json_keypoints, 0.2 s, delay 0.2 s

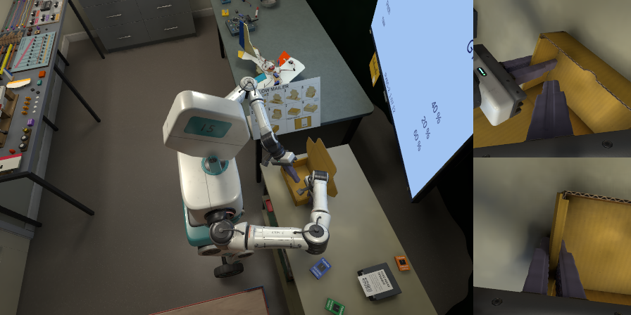R 481 -71 19, 0 0 -100, -7 100 0, 9. L 430 12 118, 43 -51 -75, -51 55 -66, 0. Base. Camera 106 -502 1303, 5 51 -86, 98 -20 -7
{"right": {"points": [480.7, -71.0, 139.0, 482.0, -85.8, 19.0, 479.9, -57.1, 18.9]}, "left": {"points": [378.6, 72.9, 207.8, 424.5, 17.4, 111.3, 434.8, 6.5, 124.5]}, "base": [0.0, 0.0, 0.000]}

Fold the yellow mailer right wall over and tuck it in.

{"right": {"points": [480.6, -70.5, 133.5, 481.3, -83.9, 13.5, 479.4, -56.9, 13.5]}, "left": {"points": [371.2, 5.9, 180.6, 429.2, -56.2, 95.3, 439.9, -63.8, 110.4]}}
